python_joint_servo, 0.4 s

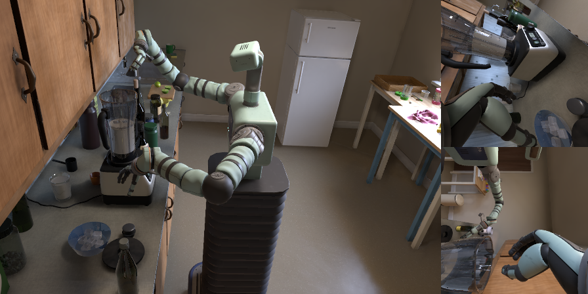R joints 77 44 -11 77 145 -100 -41, 497 -114 576, 47 60 -65, -49 79 38, 20, tips 12 23 105, 18 56 105, 3 56 105. L joints 52 86 -53 121 84 -49 2, 468 276 252, 39 21 -90, -51 86 -2, 70, tips 13 2 105, 18 -80 105, 4 -81 105. Torso joints 412. Base. Camera 212 1310 1036, -7 -86 -50, -100 4 7
right.servo_j([1.348, 0.768, -0.197, 1.343, 2.536, -1.750, -0.718])
right.gripper.move(0.020)
right.move_thumb(0.012, 0.023, 0.105)
right.move_index(0.018, 0.056, 0.105)
right.move_middle(0.003, 0.056, 0.105)
left.servo_j([0.912, 1.493, -0.928, 2.104, 1.474, -0.862, 0.028])
left.gripper.move(0.070)
left.move_thumb(0.013, 0.002, 0.105)
left.move_index(0.018, -0.080, 0.105)
left.move_middle(0.004, -0.081, 0.105)
torso.move(0.412)
base.move(0.000, 0.000, 0.000)

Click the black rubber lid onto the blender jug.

right.servo_j([1.349, 0.768, -0.198, 1.342, 2.536, -1.751, -0.718])
right.gripper.move(0.019)
right.move_middle(0.003, 0.056, 0.106)
left.servo_j([0.691, 1.516, -0.968, 2.021, 1.307, -0.628, -0.057])
